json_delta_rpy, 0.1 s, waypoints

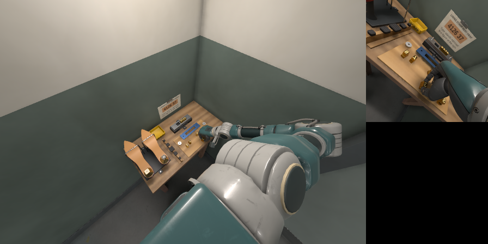R 296 -408 835, 0 0 -100, 99 16 0, 4, tips 15 32 124, 16 58 125, 7 44 72, -10 40 64, -21 39 57. Base. Head -42 55. Camera 104 -55 1581, 43 -38 -82, -67 -74 0

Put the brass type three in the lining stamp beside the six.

{"arm": {"position": {"x": 0.2, "y": 0.1, "z": 3.4}, "grip": 0.00, "thumb": {"thumb_x": 0.9, "thumb_y": 11.5, "thumb_z": -3.0}, "index": {"index_x": 2.0, "index_y": -9.7, "index_z": -2.9}, "middle": {"middle_x": -0.5, "middle_y": 0.0, "middle_z": -1.8}, "ring": {"ring_x": 0.0, "ring_y": 0.0, "ring_z": -1.8}, "little": {"little_x": 0.8, "little_y": 1.0, "little_z": -1.8}}, "base": {"forward": 0.0, "left": -0.2, "turn_left": 0.0}}
